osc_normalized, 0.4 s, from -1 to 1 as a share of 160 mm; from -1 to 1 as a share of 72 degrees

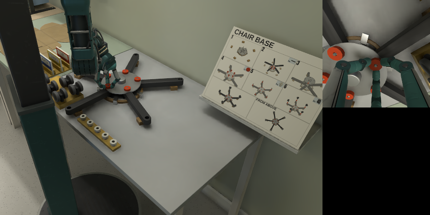R 222 194 850, 1 0 -100, -63 78 0, 24, tips 0 -22 151, 17 10 151, -17 10 151. Base. Camera -170 -935 1640, 41 67 -61, 87 -50 4

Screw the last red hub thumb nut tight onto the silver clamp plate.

[0.000, 0.002, 0.001, -0.001, 0.001, -0.007, 0.89, 0.000, 0.000, 0.000, 0.000, 0.000, 0.000, 0.000, 0.000, 0.000, 0.000, 0.000, 0.000]
